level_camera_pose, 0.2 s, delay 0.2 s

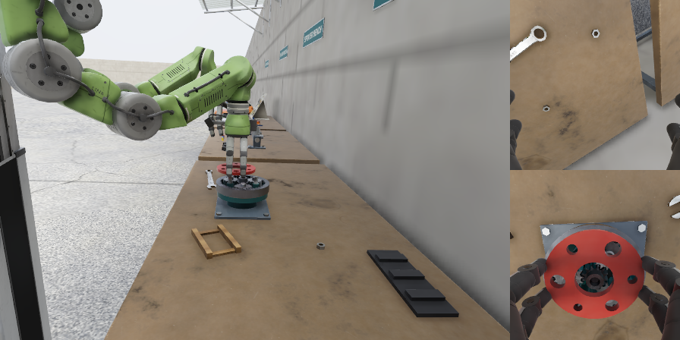R -42 227 871, 0 100 0, -5 0 100, 98, tips 19 -58 147, 18 56 147, -18 56 147, -18 -57 147. L -99 151 1223, 34 91 25, 34 -37 87, 126, tips 18 89 137, 18 -89 137, -18 -89 137, -18 89 137. Base. Camera 346, 1 26 97, 100 -5 0
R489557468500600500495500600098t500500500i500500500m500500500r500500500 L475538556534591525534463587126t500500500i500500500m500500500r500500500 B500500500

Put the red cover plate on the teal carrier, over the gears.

R492557468501600500495500600083t500525500i502463497m502462497r502540497 Lm500501500
